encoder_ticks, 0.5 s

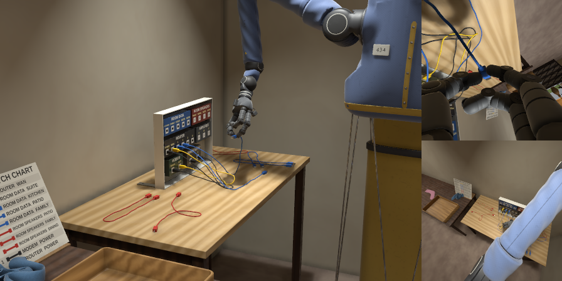R joints 14 120 -111 130 41 7 12, 195 -659 1061, 63 14 -76, 28 87 40, 0, tips 0 -28 165, 15 -1 170, -15 -25 119. Torso joints 916. Base. Camera 2126 532 1573, -80 -55 -23, -57 82 0
2205,3412,786,3522,2514,2123,2190,0,0,-28,165,15,-1,170,-15,-25,119,916,0,0,2048

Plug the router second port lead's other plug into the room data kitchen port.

2248,3430,883,3628,2462,1750,2475,0,0,-18,161,15,-20,157,-15,-25,119,916,0,0,2048
